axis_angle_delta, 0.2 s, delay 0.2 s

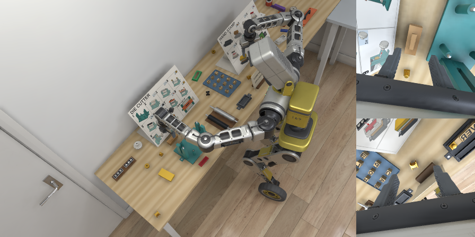R 326 -307 191, 0 0 -100, -74 -67 0, 64. L 565 354 103, -1 0 -100, -98 20 1, 52. Base. Camera -120 963 1576, 39 -40 -83, -87 -45 -18

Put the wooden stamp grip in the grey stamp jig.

right position: -2.7 -9.3 -2.6; rotation: -0.01 -0.01 -1.00 16.0
left position: 0.8 0.0 -3.5; rotation: 0.14 -0.99 -0.03 0.6
base: 0.0 0.0 0.0
